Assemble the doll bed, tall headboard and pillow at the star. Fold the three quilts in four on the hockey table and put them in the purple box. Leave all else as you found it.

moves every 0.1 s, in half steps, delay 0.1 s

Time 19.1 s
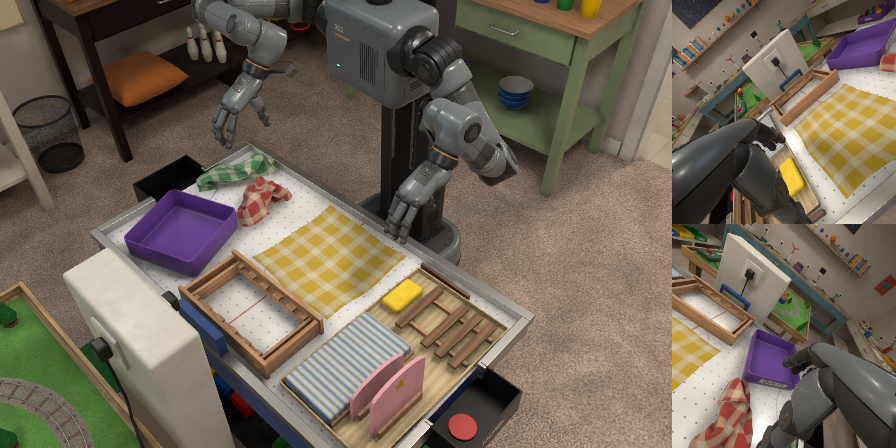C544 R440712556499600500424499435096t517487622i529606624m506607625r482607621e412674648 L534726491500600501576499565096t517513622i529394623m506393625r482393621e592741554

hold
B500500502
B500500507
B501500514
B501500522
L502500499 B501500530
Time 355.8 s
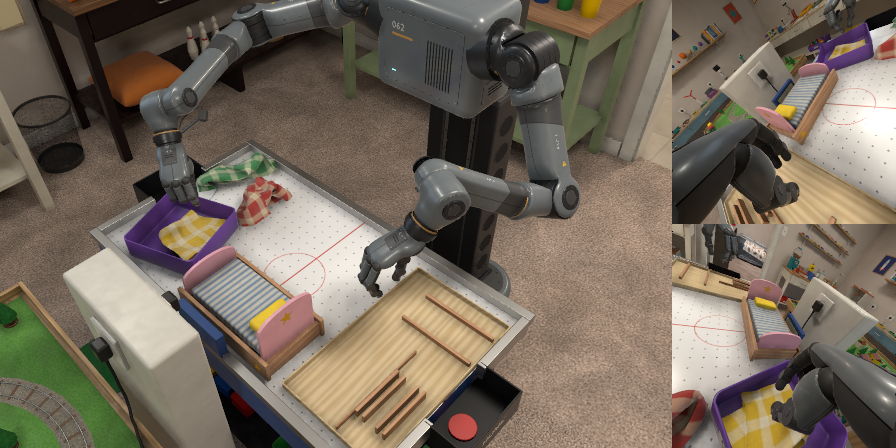C544 R409736524516599500503499400008t517529623i525563624m506544574r487540566e443677624 L518731453500600500596500529030t517476623i526430624m506430624r485430621e610721499

R506502490503530496500
R508504489502532495500i500501500
R509506491502532495500
R510508488503530496500
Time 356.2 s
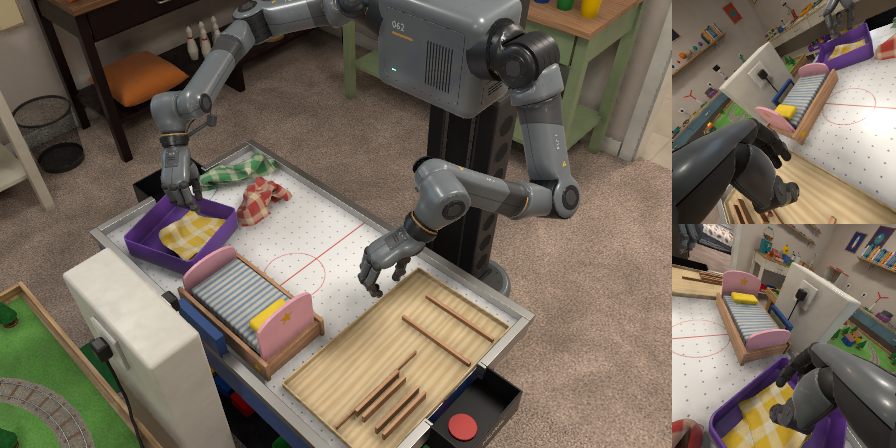C544 R410736522518598498483501401013t516526624i525567625m506544575r487540566e444677626 L518731453500600500596500529030t517476623i526430624m506430624r485430621e610721499

R511516487503530496500
R516528483501530497500
R518542482500528500500
R515550485498518501500e508526494
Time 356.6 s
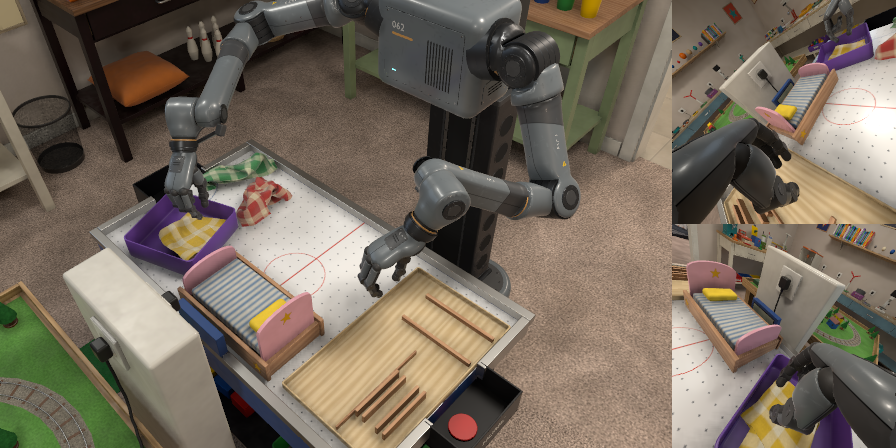C544 R413740519520598495461503408013t516526624i525567625m506544575r487540566e444679627 L518731453500600500596500529030t517476623i526430624m506430624r485430621e610721499

R511552492500510500500e507522492
R505548497
R502542499
R500530500
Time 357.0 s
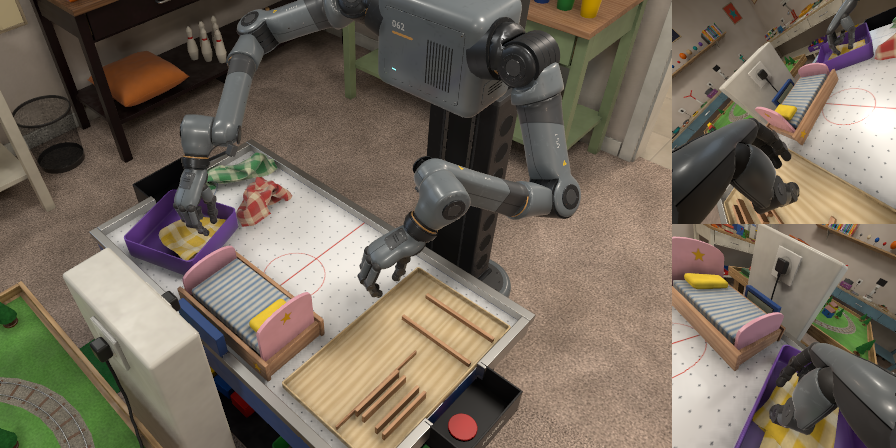C544 R415751516519598493453503412013t516526624i525567625m506544575r487540566e446684625 L518731453500600500596500529030t517476623i526430624m506430624r485430621e610721499

R500520500
R500510500
hold
hold
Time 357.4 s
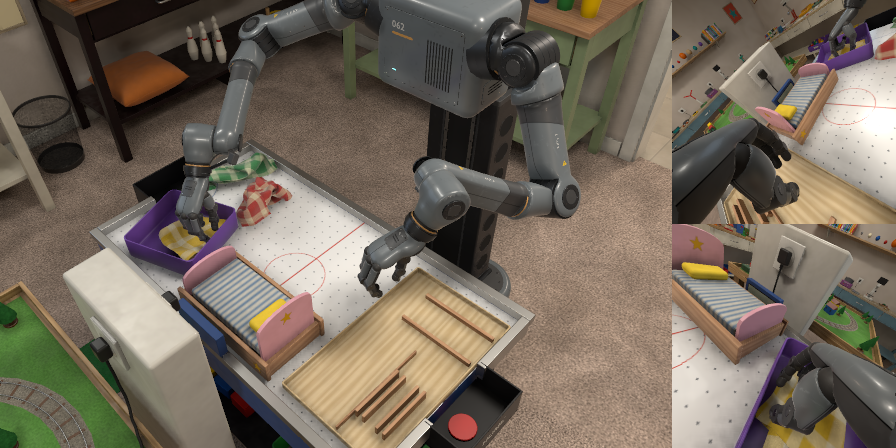C544 R415755516519598493453503412013t516526624i525567625m506544575r487540566e447686624 L518731453500600500596500529030t517476623i526430624m506430624r485430621e610721499

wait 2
R499504503500502500500
R499506503498504501500
R499510503498508501500
R498512501500510500500
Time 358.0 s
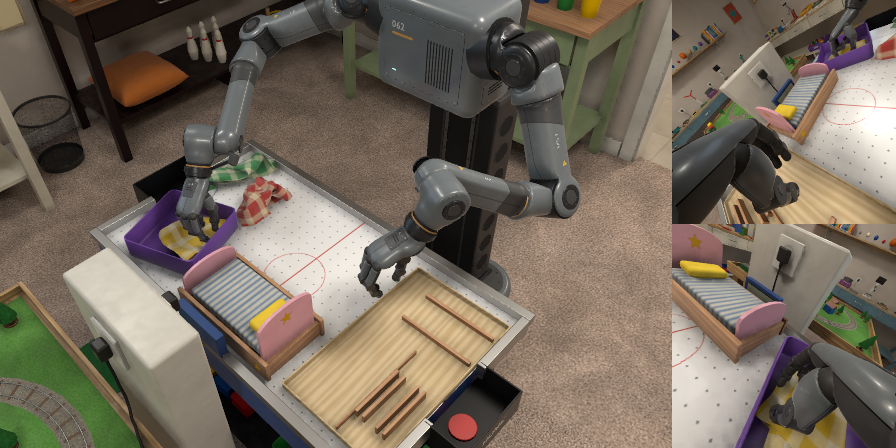C544 R415756517519598492451503413013t516526624i525567625m506544575r487540566e447687624 L518731453500600500596500529030t517476623i526430624m506430624r485430621e610721499

R498516501500510500500
R497516504501508502500
R497512504500508500500
R499508503500506500500
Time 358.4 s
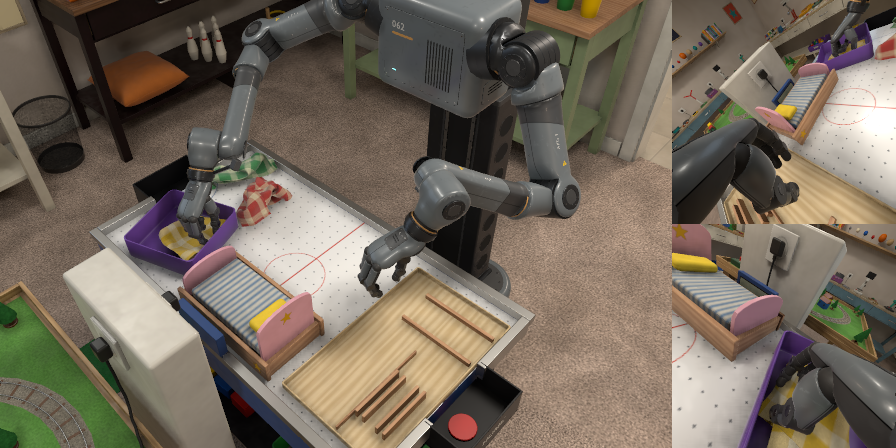C544 R415759517518598491445503416013t516526624i525567625m506544575r487540566e448690625 L518731453500600500596500529030t517476623i526430624m506430624r485430621e610721499

hold
hold
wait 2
R500502500
R500504500
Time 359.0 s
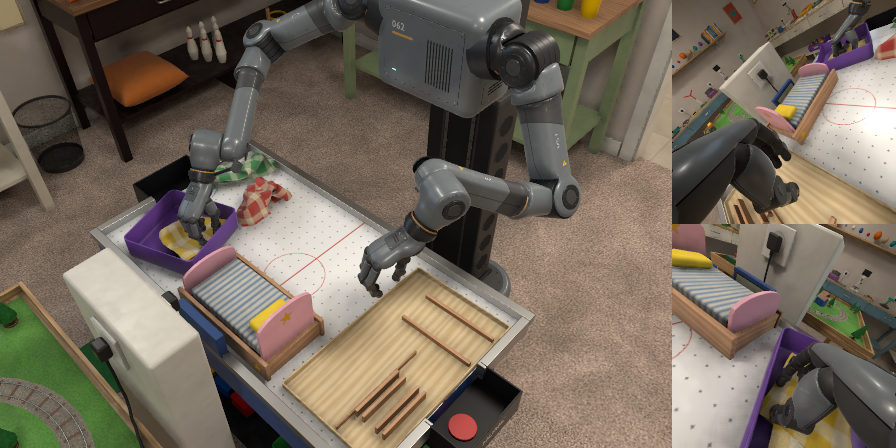C544 R415760517518598491443503418013t516526624i525567625m506544575r487540566e449691625 L518731453500600500596500529030t517476623i526430624m506430624r485430621e610721499

hold
R500504500
Rt501499500
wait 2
Rt500505500i500495500
hold
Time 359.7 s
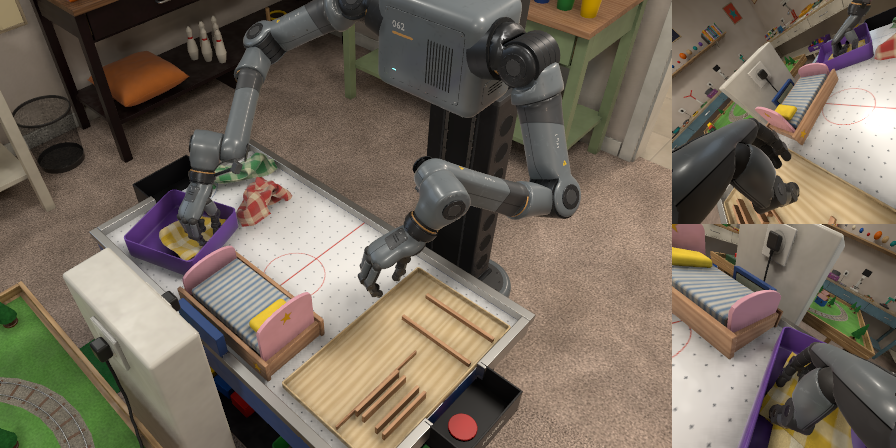C544 R414761517518598491443503418013t517525624i525567625m506544575r487540566e449691624 L518731453500600500596500529030t517476623i526430624m506430624r485430621e610721499

Rt500505500i500495500
Rt500505500i500495500
Rt500505500i500495500
Rt500505500i500495500
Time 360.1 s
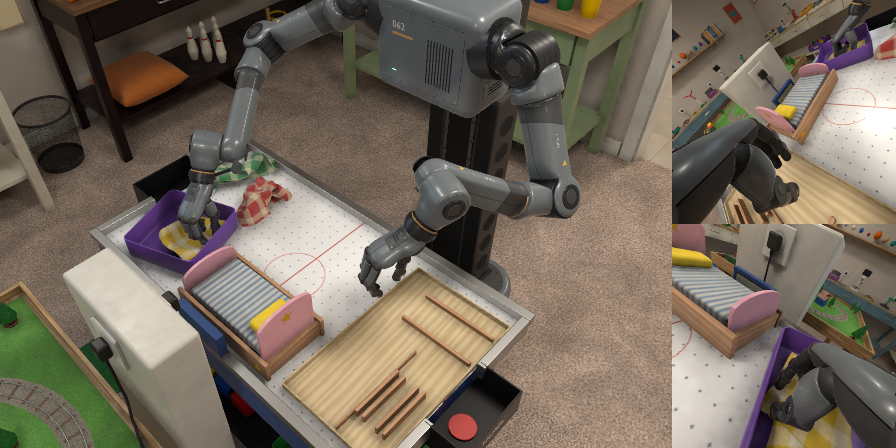C544 R415761517518598491443503418006t517530624i525561625m506544575r487540566e449691624 L518731453500600500596500529030t517476623i526430624m506430624r485430621e610721499

Rt500506500i500494500
Rt499506500i499494500
Rt499506500i499494500
Rt500507499i500493499
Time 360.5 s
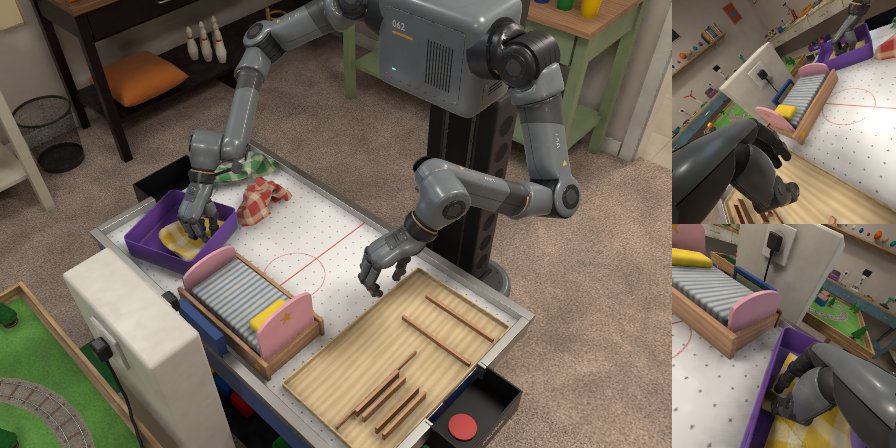C544 R415761517518598491443503418000t517535624i524555626m506544575r487540566e449691624 L518730453500600500596500529030t517476623i526430624m506430624r485430621e610721499

Rt500508499i499493498
R500504500t500507498
Rt501514495i499487495m500500498r500500498
Rt502521492i498481491m500500497r500500497
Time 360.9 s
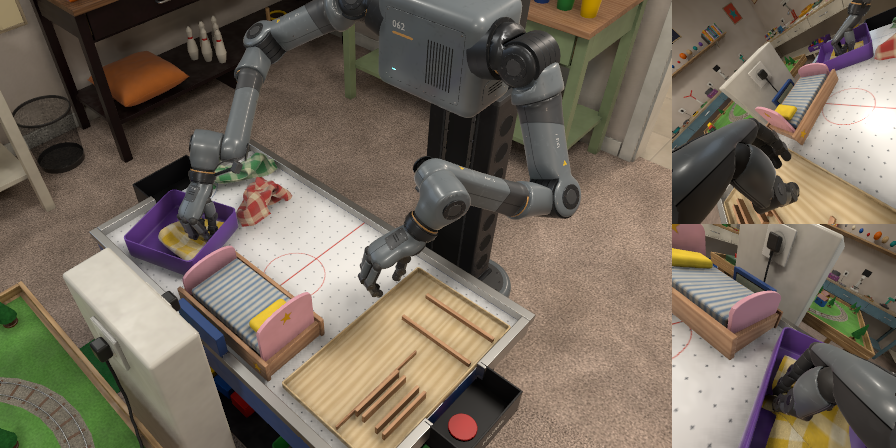C544 R415761517518598491443503418000t516537625i524553626m506544575r487540566e449691624 L518730453500600500596500529030t517476623i526430624m506430624r485430621e610721499

Rt503523491i498478490
R499502503i498479490m500500497r500500497
Rm500500497r500500497
Rt506520493m500500497
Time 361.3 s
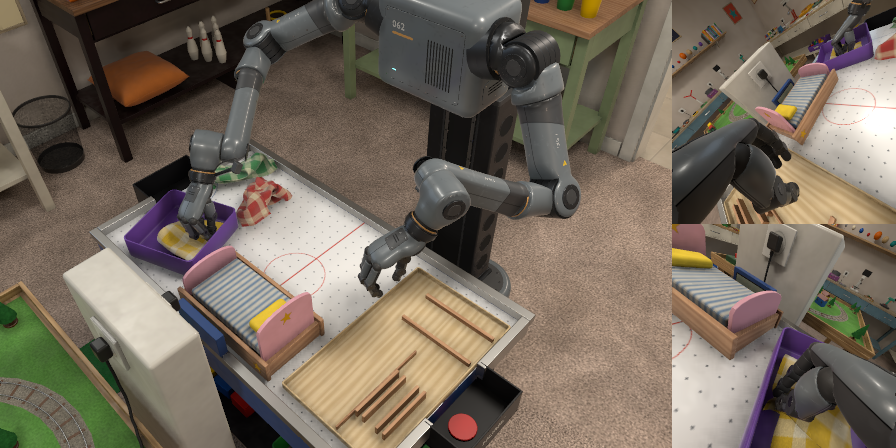C544 R415761517518598491443503418000t513540623i524549624m506544572r487540563e449691624 L518731453500600500596500529030t517476623i526430624m506430624r485430621e610721499

R500504500t506519493m500500497r500500497
Rm500500497
Rm500500497r500501497
Rm500500497
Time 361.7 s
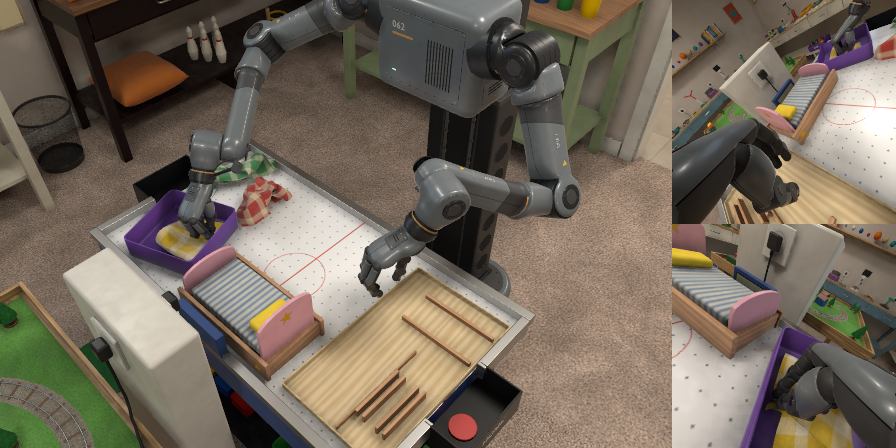C544 R415761517518598491443502418000t512542623i524548624m506544568r487541559e449691625 L518730453500600500596500529030t517476623i526430624m506430624r485430621e610721499

Rm500500497r500501498
Ri499484492r500501498
Rm500501498r500501499
hold
Rr500501500
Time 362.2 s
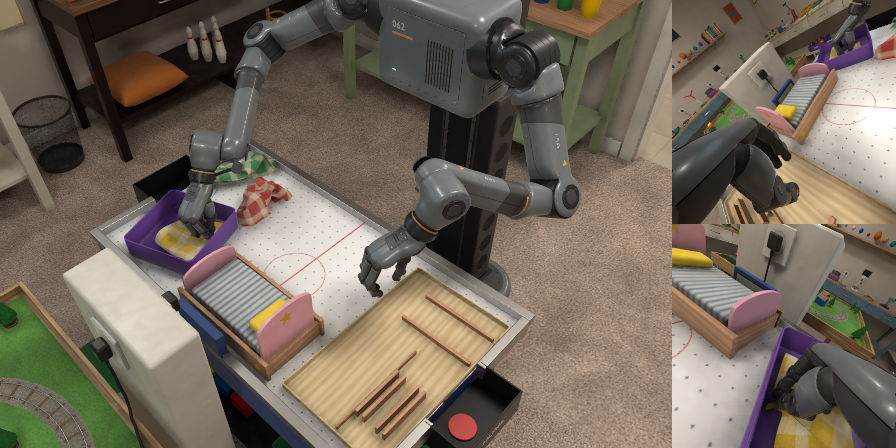C544 R415761517518598491443502418000t511542623i523547624m506545564r486542557e449691625 L518731453500600500596500529030t517476623i526430624m506430624r485430621e610721499

R500500500
R500496500
R498492501
R500486500
R500478500
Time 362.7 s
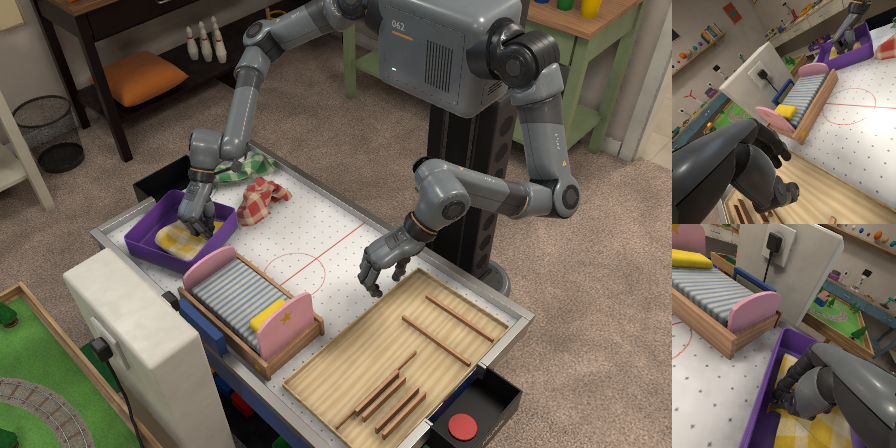C544 R414760517518598491443503418000t511543622i523546624m506545563r486543557e449690625 L518731453500600500596500529030t517476623i526430624m506430624r485430621e610721499

R499474498
R499472498
R500472500
R500470500t506512496i499491495
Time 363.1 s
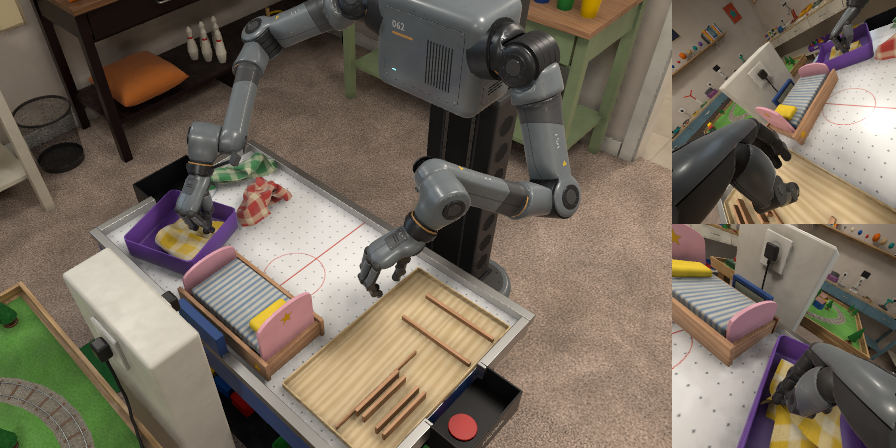C544 R414754517518598491443502418000t512549620i523539620m506545563r486543557e448688626 L518731453500600500596500529030t517476623i526430624m506430624r485430621e610721499

R500472500t506511496
R500474500502500499500
R502478499t505493503i501511504m500499501r500499501
R499482498m500498505r500498504
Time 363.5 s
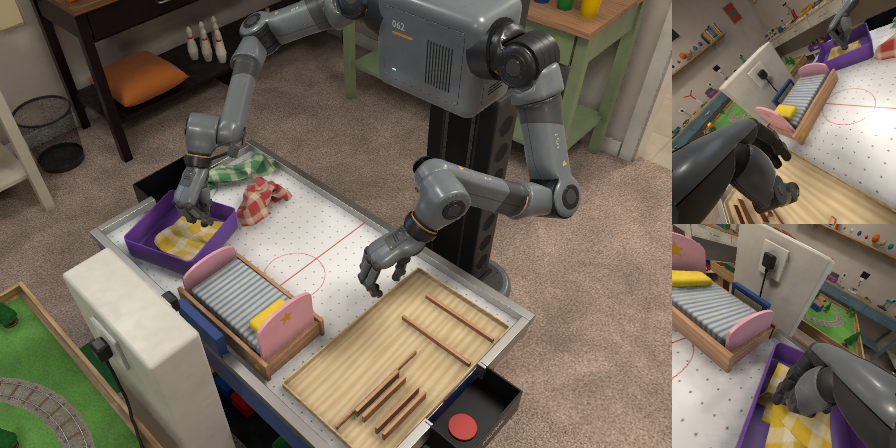C544 R415748517518598491443503418000t512549621i523540621m506545564r486543557e447685627 L518731453500600500596500529030t517476623i526430624m506430624r485430621e610721499

R500488500t507508497i500496498m500498506r500498506
R500492500t506509497m500500502r500500501
Rt504501500i500502502m500500497r500501497
Rt504497501i501507503m500501498r500500497
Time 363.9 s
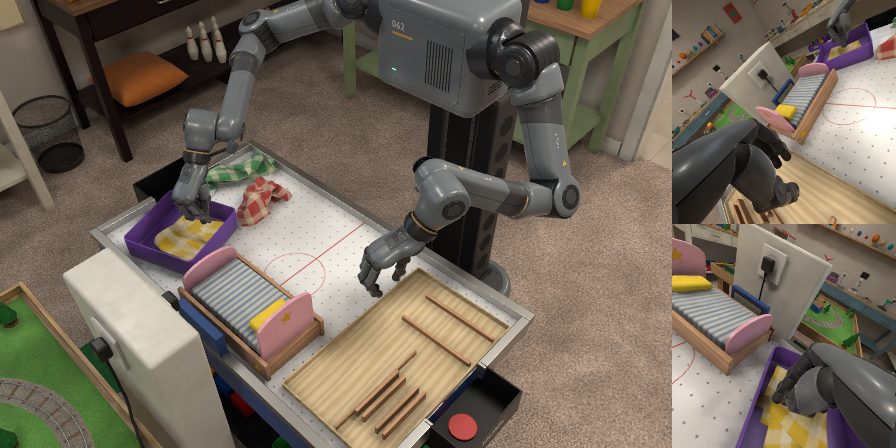C544 R415746517518598491443503418000t512549621i523541621m506544567r487542560e447684627 L518731453500600500596500529030t517476623i526430624m506430624r485430621e610721499

Rt503496501m500499501r500500501
Rt503497501m500499504r500499503
Rt502498501i500505502r500500503
hold
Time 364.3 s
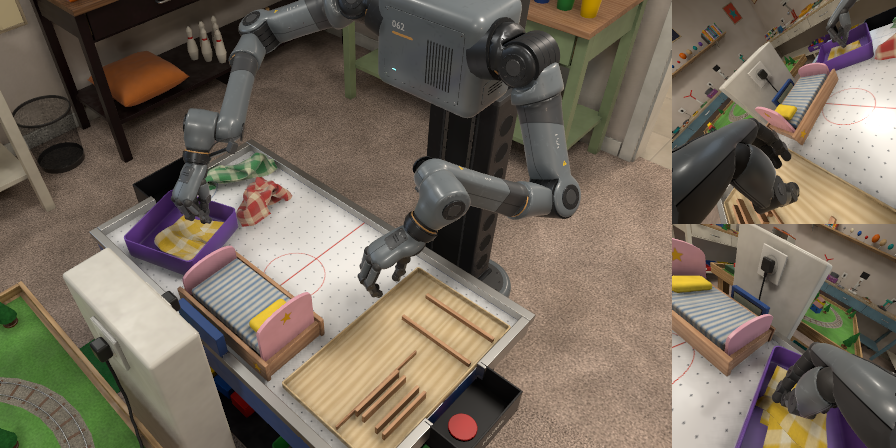C544 R414746517518598492443503418000t512548621i523542622m506544567r487541560e446684627 L518731453500600500596500529030t517476623i526430624m506430624r485430621e610721499

Rt501496501i501507503r500500501
R498502496t499488502i501515505m500500502r500499503
R496506493500498500500t497480501i502521505m500500506r500499505
R495510491500496500500t497479501i502523504r500499505
R494512489500496500500t503485500i502518501m500500504
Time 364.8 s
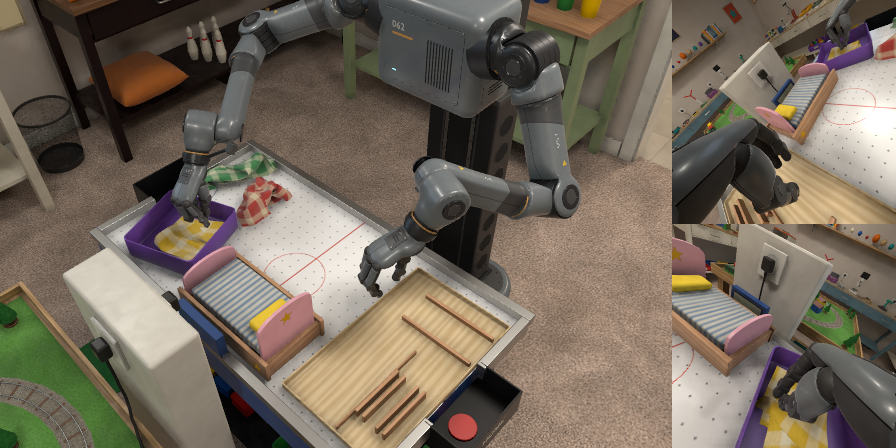C544 R414747516518598492444503417000t510535622i524556626m506544572r487540565e446685625 L518731453500600500596500529030t517476623i526430624m506430624r485430621e610721499

R494514485498496501500t505492501i501514500
R492518484498496501500
R494520485500494500500t503499501i500501498
R494520489500496500500
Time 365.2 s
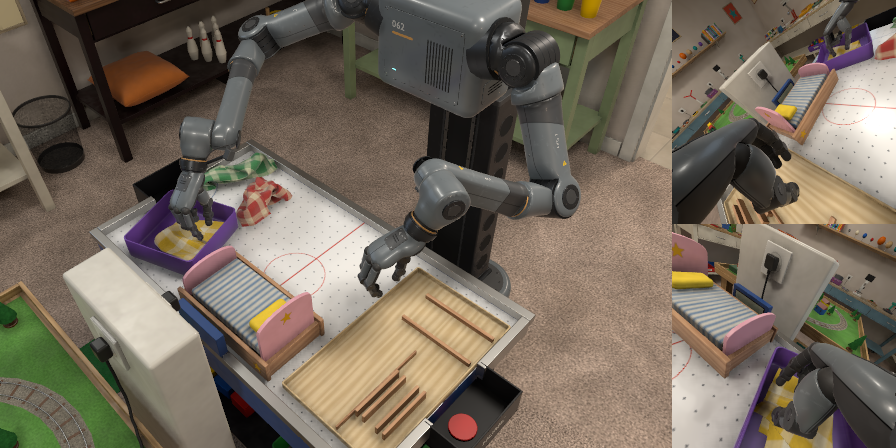C544 R413751513518598492447503415017t514524623i526571627m506544575r487540567e446687621 L518731453500600500596500529030t517476623i526430624m506430624r485430621e610721499

R496522493
R498522496t501500500
R499518498
R500516500t501500500
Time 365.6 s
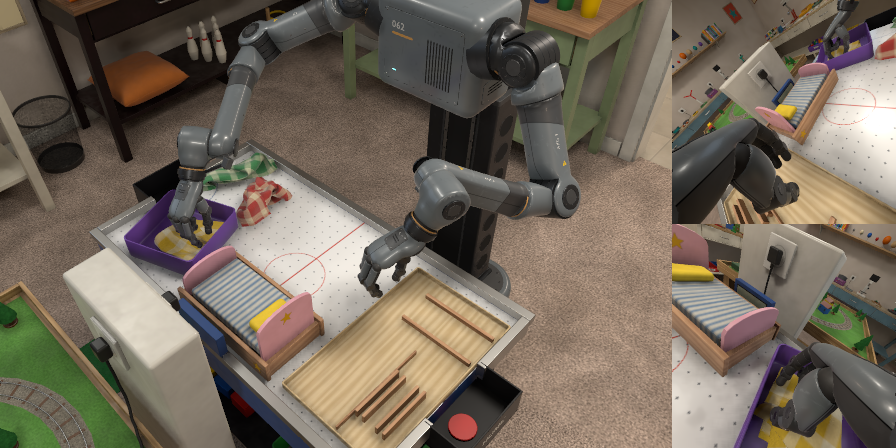C544 R412755512519598492448503415016t515524623i525569625m506544575r487540567e447689619 L518731453500600500596500529030t517476623i526430624m506430624r485430621e610721499

R500512500t502500500i500499499
hold
R501502502
hold
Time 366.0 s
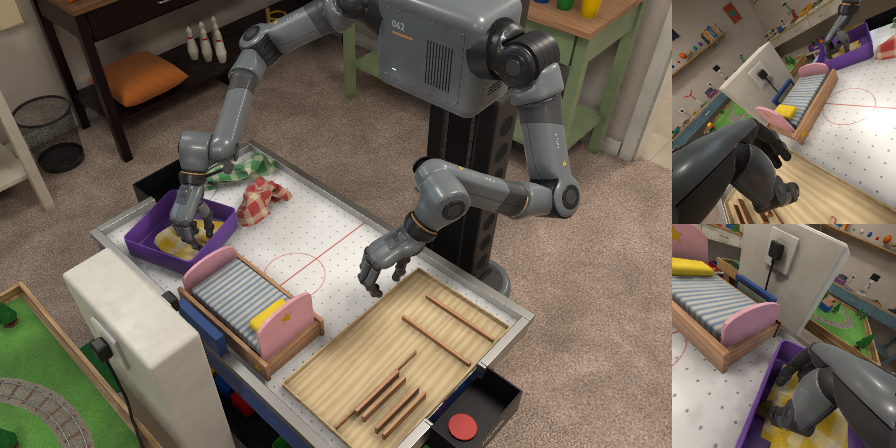C544 R412757511519598492448503415015t517524623i525568625m506544575r487540567e447690619 L518731453500600500596500529030t517476623i526430624m506430624r485430621e610721499

R500500500
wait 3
R500502500
R499506498
R498512496500498500500
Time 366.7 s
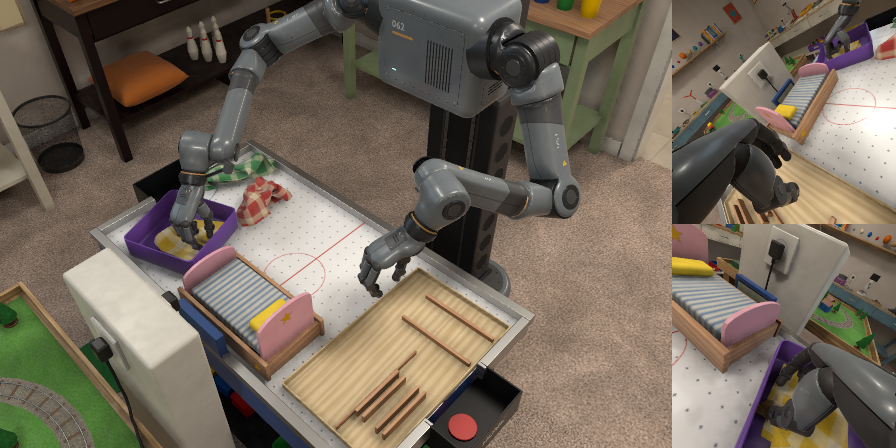C544 R412758512519598492448503415015t517524623i525568624m506544575r487540567e447690618 L518731453500600500596500529030t517476623i526430624m506430624r485430621e610721499

R498512496
R498510496
R499508498
hold
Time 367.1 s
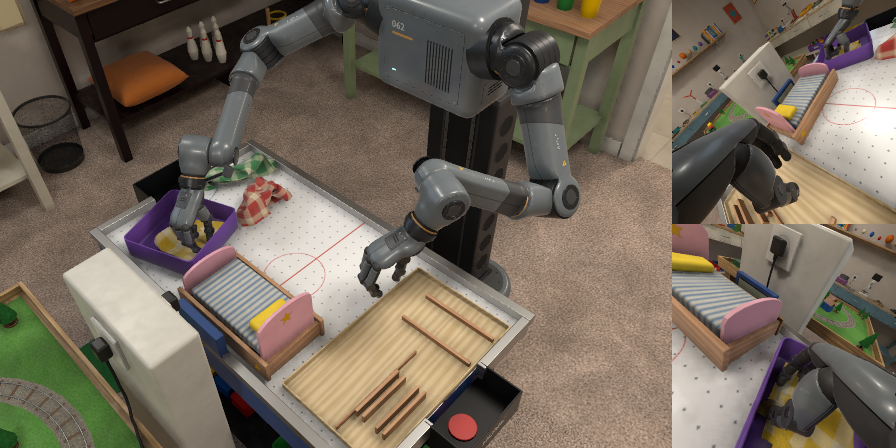C544 R411760511519598492449503414015t517524623i525568624m506544575r487540567e448691617 L518731453500600500596500529030t517476623i526430624m506430624r485430621e610721499

hold
R500500500t500505499i500496499m500500499r500500499
Rt500509498i499492498m500500497r500500497
Rt500511498i499491498
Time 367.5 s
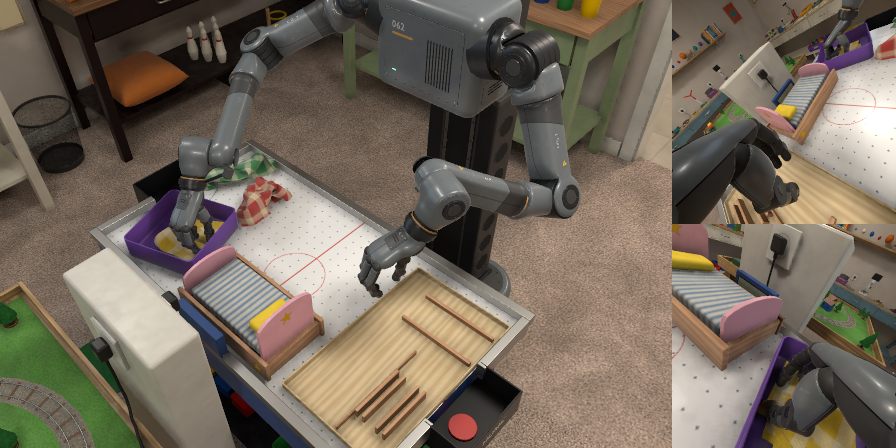C544 R411760511519598492449503414012t517526623i525566624m506544574r487540566e448691617 L518731453500600500596500529030t517476623i526430624m506430624r485430621e610721499

R500500500t500507499m500500497r500500497
R500502500t500493502i501507502m500500503r500500502
R500504500
R500498500
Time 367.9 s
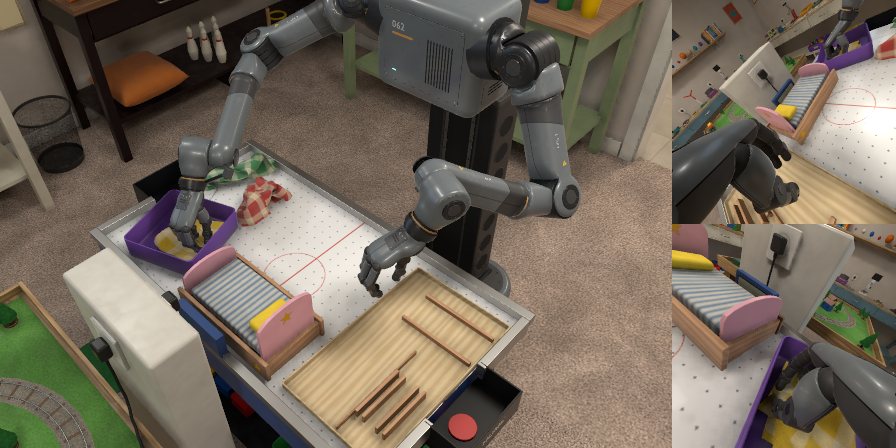C544 R411761511519598492449503414007t517530623i525563624m506543573r487540565e448691617 L518731453500600500596500529030t517476623i526430624m506430624r485430621e610721499

hold
R500498500
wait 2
Rt500505500i500497500
Rt500507500i500496500
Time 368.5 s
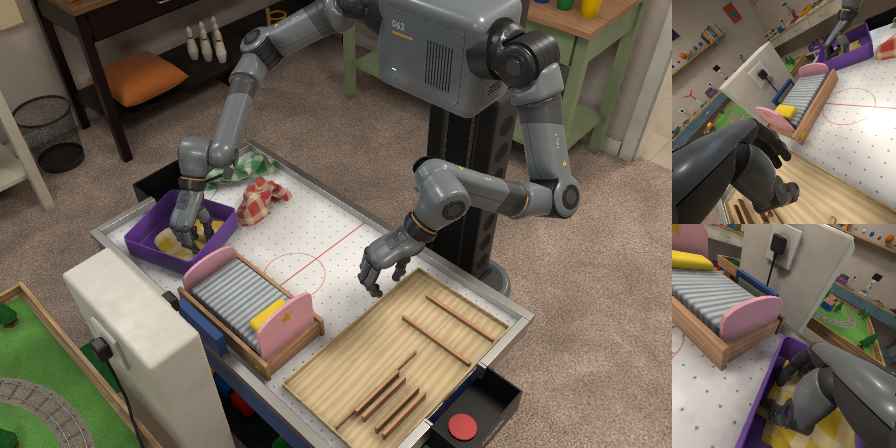C544 R411760511519598492449503414015t517525624i525568625m506544575r487540566e448691617 L518731453500600500596500529030t517476623i526430624m506430624r485430621e610721499

R500502500i500496500
R500504500t500505500i500495500
R500504500t500505500i500495500
R501504502t500505500i500495500
